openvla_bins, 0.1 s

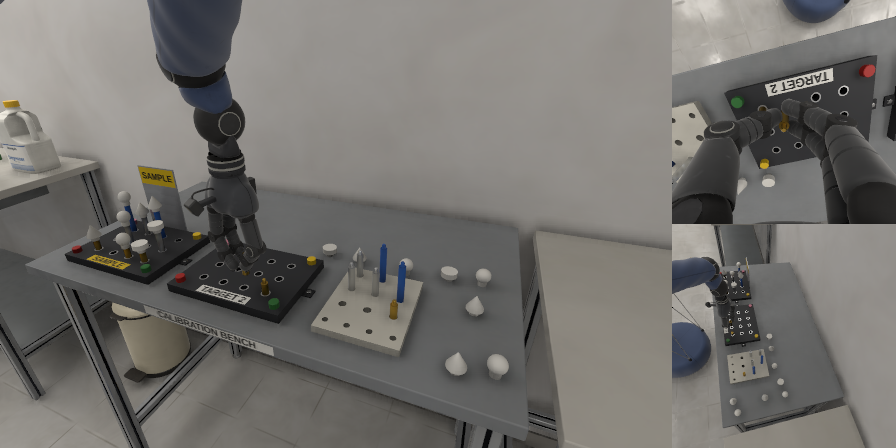R -182 67 689, 0 87 49, -77 -31 56, 1, tips 0 -14 176, 15 6 176, -15 14 179. Base. Camera 462, -2 -89 -45

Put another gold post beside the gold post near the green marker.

127 133 131 128 128 128 0 128 128 128 128 128 128 128 128 128 128 128 128
